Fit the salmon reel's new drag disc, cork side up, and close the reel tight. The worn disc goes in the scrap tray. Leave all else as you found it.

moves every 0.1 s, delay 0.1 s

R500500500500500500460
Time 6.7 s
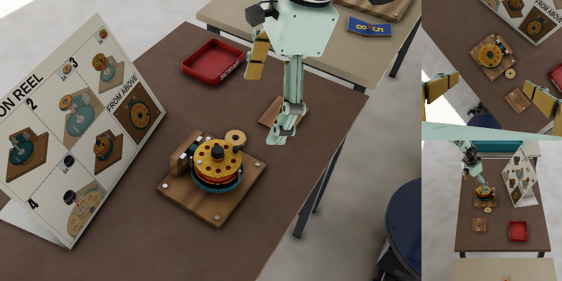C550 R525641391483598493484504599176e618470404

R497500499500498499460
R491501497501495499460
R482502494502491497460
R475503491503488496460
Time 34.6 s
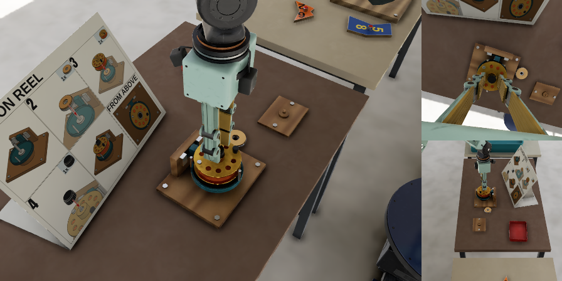C550 R503658382500600500550500587038e592497396

R500500500500542500500
R500500500500541500500
R500500500500541500500
R500501500500541500500
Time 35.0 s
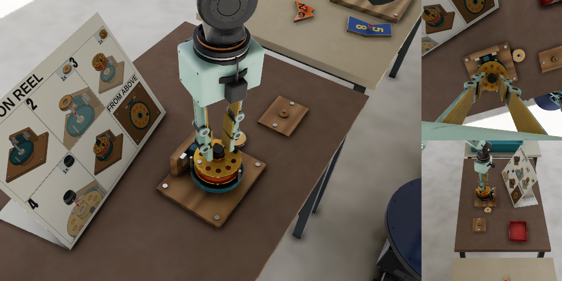C550 R503658382500600500593500536038e592497396

R500500500500541500500
R500500500500541500500
R500500500500541500500
R500501500500541500500
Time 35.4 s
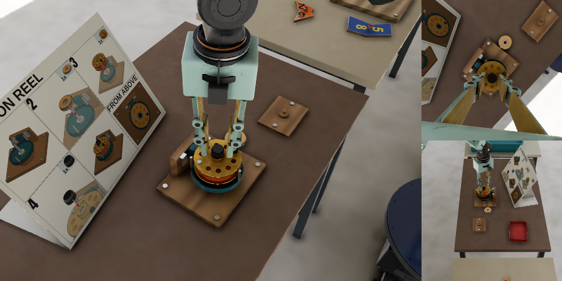C550 R503658382500600500597500477038e592497396

R500500500500542500500
R500500500500542500500
R500500500500541500500
R500501500500541500500
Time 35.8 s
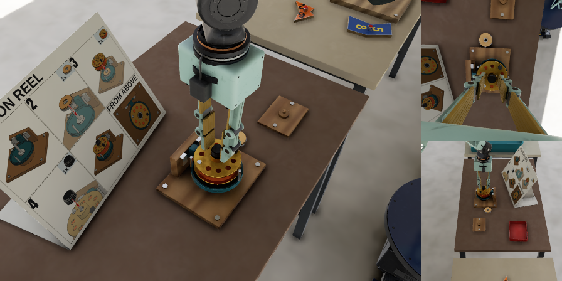C550 R503658383500600500571500430038e592497396

R500500500500541500500
R500500500499541500500
R500500500499541500500
R500500500500541500500
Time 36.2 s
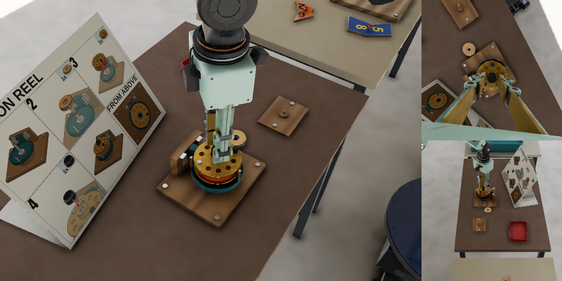C550 R503658382500600500519500402038e592497396

R500500500500541500500
R500500500500541500500
R500500500500541500500
R500500499500541500500
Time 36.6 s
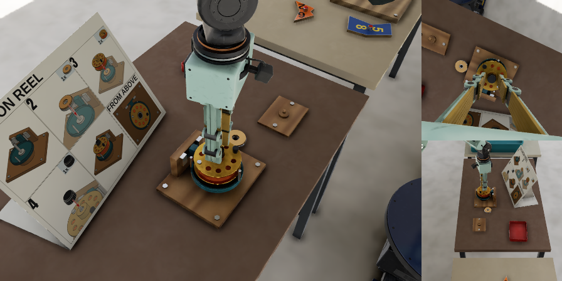C550 R503658383500600500460500409038e592497396

R500500500500541500500
R500500500500541500500
R500500500500541500500
R500500500500541500500
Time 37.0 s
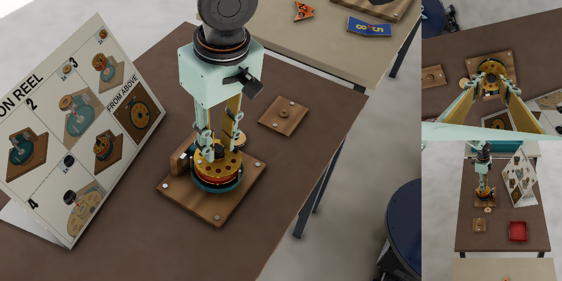C550 R503658382500600500415500448038e592497396

R500500500500541500500
R500500500500542500500
R500500500500542500500
R500500500500541500500
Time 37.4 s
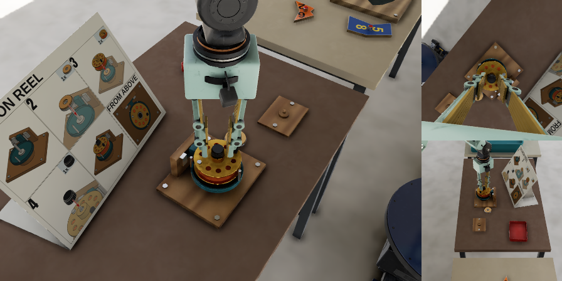C550 R503658382500600500400500506038e592497396

R500500500500541500500
R500500500500541501500
R500500500500541501500
R500500500499541500500
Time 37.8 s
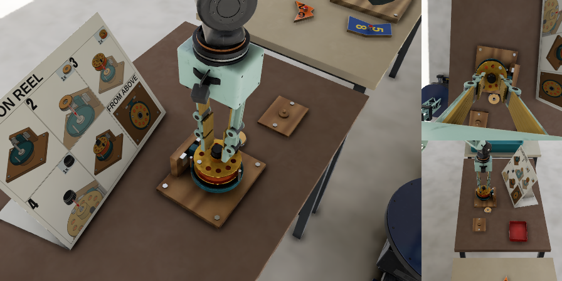C550 R503658382500600500422500562038e592497396

R500500500499541500500
R500500500500530500500
R500499500500514500500
hold
